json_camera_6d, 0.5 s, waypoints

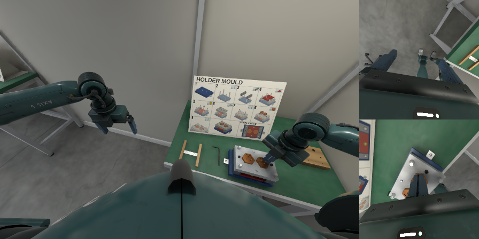R 352 160 477, 0 67 74, 49 65 -59, 2. L -243 46 490, 0 67 74, 100 1 -1, 110. Base. Camera 554, 0 -67 -74
{"right": {"position": [0.352, 0.160, 0.477], "rotation": [0.874, -0.358, 0.329, 0.486, 0.648, -0.587], "gripper": 0.002}, "left": {"position": [-0.243, 0.046, 0.490], "rotation": [0.012, -0.741, 0.671, 1.000, 0.009, -0.008], "gripper": 0.110}, "base": [0.000, 0.000, 0.000]}

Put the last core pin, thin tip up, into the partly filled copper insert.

{"right": {"position": [0.352, 0.160, 0.478], "rotation": [0.874, -0.357, 0.329, 0.486, 0.647, -0.587], "gripper": 0.017}, "left": {"position": [-0.243, 0.046, 0.490], "rotation": [0.012, -0.741, 0.671, 1.000, 0.009, -0.008], "gripper": 0.110}, "base": [0.000, 0.000, 0.000]}
